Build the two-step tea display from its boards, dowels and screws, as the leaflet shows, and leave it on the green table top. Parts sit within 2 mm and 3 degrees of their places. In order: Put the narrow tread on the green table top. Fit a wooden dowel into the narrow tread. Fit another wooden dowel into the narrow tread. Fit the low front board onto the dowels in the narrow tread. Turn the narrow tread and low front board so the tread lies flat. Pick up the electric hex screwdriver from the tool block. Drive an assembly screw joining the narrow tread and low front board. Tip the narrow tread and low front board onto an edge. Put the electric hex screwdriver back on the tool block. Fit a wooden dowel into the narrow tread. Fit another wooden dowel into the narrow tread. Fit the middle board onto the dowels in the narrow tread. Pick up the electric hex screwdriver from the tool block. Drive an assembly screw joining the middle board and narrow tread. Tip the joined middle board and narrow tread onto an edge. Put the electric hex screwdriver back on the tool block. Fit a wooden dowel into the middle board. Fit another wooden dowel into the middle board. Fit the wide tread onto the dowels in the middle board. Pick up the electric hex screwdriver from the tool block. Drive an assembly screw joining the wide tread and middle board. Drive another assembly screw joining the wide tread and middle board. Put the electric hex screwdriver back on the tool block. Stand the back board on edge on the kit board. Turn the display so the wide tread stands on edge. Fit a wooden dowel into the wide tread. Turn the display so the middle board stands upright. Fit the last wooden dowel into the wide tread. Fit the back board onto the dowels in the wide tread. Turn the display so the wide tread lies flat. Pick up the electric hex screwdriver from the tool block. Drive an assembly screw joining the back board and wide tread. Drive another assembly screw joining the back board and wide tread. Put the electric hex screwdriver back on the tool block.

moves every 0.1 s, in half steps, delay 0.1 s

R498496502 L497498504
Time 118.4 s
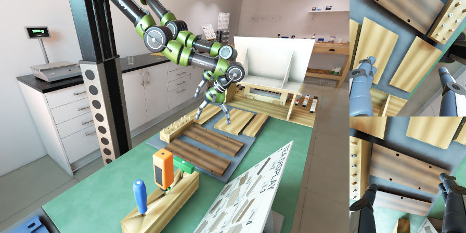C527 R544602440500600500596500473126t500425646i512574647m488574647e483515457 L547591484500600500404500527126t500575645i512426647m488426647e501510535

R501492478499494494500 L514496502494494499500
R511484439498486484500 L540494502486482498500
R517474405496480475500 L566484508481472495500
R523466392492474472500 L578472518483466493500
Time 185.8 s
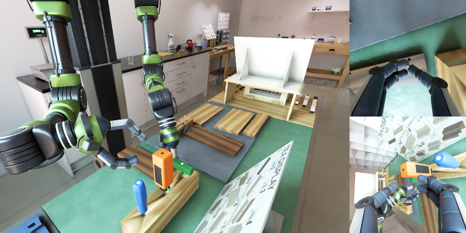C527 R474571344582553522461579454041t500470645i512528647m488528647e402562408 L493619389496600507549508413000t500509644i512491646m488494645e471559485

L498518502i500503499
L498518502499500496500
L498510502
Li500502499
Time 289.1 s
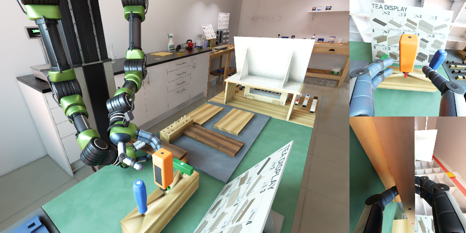C527 R477616406585500553500400500008t500488644i512513646m488513646e383565441 L481588353572539443437500422061t500540646i512461646m488461646e449554485

L536520473498500498500
L532516477
L529514480
L518510487
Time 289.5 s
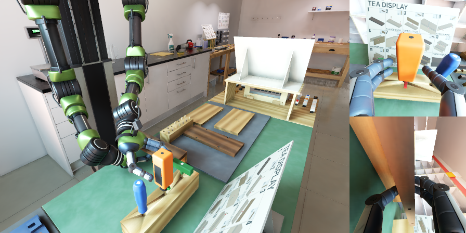C527 R477616406585500553500400500008t500488644i512513646m488513646e382565441 L488592347573538443438501422061t500540646i512461646m488461646e453548476

hold
hold
Lt500496499i500504500m500504500
Lt500488499i500512500m500512500
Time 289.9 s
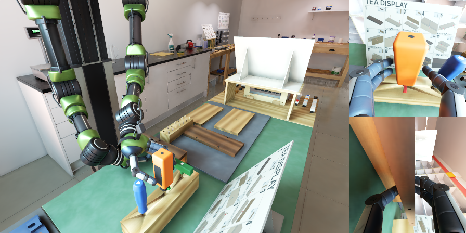C527 R477616406585500553500400500008t500488644i512513646m488513646e382565441 L489593346573538442438501422061t500540646i512461646m488461646e453547475

Lt500488500i500512500m500512500
Rt500536475m500466480 Lt500488500i500512500m500512500
Lt500496499i500503499m500503499
Lt500483494i500514496m500514496
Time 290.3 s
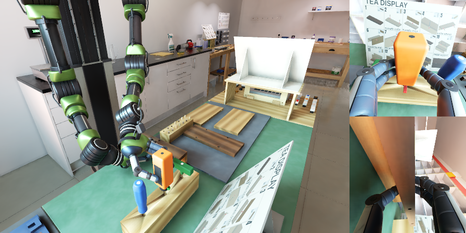C527 R477616406585500553500400500008t500488644i512513646m488513646e382565441 L489593346573538442438501422039t500528646i512472647m488472647e453547475

Lt500467484i500527490m500527490
Lt500459476i500535485m500535485
hold
Li500537484m500537484
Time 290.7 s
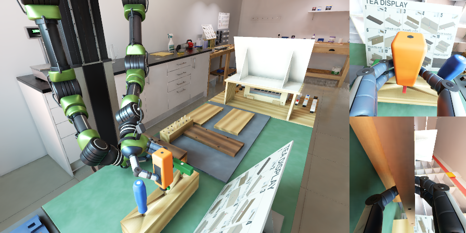C527 R477616406585500553500400500008t500488644i512513646m488513646e382565441 L489593346573538443438501422035t500524643i512473646m488472646e453547475

Lt500461478
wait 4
L499496504
L499494504
hold
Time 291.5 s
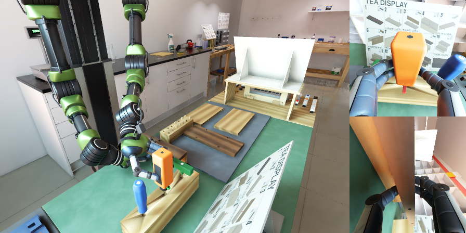C527 R477616406585500553500400500008t500488644i512513646m488513646e382565441 L489593346573538443438501422035t500524643i512473646m488472646e453547475

hold
hold
hold
L499466504
R501496504 L497434504
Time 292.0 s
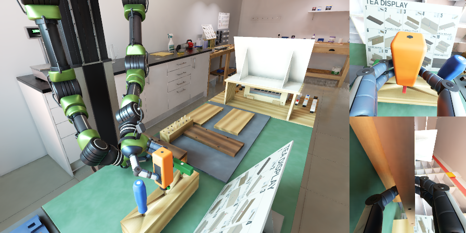C527 R477616406585500553500400500008t500488644i512513646m488513646e382565441 L489593346573538443438501422035t500524643i512473646m488472646e453547475

R505496509 L497412504
R508498513500502500500 L495408507
R506500513t500535476i500466480m500466479 L493410519
L486412536500498500500t500462479
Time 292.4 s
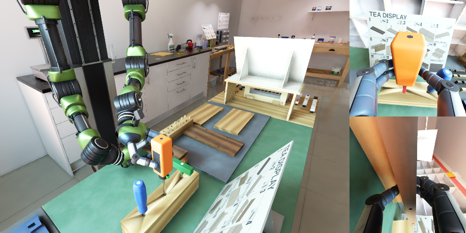C527 R478616406585500552500400500008t500489644i512513646m488514646e382565441 L489580346572538442438501422035t500524643i512473646m488472646e453549478

R501500504500500500500 L476424565500496500500
L468432588500494500500
L466442604500492500500
L467444610498490500500
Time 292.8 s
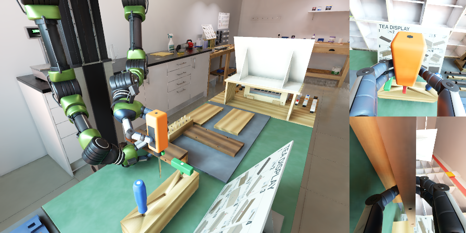C527 R478616407585499552499400499008t500489644i512513646m488513646e382565441 L485566356573539444439501421035t500524643i512473646m488472646e451555487

L471448613498490500500
L472452615500490500500
L478458618500490500500
L481464621500490500500
